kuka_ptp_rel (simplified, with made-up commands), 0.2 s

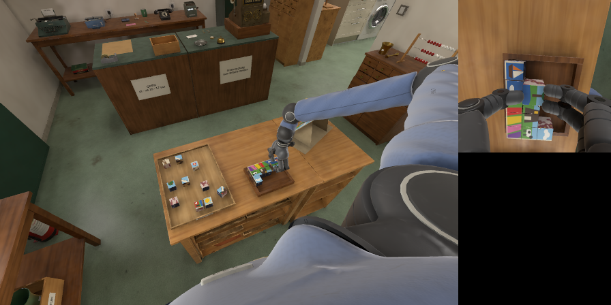R joints 78 73 -115 104 -55 -13 -56, 558 -572 87, 1 0 -100, -99 11 -1, 32, tips 0 -30 159, 15 24 161, -15 24 160. Torso joints 908. Base. Head -28 50. Camera 123 -46 958, 56 -30 -77, -47 -88 0

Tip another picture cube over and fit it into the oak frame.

PTP_REL {A1 -0.53, A2 -1.03, A3 -1.53, A4 -1.19, A5 2.10, A6 -0.03, A7 -0.27}
GRIP(17.1)
SET_torso({t1 2.1})
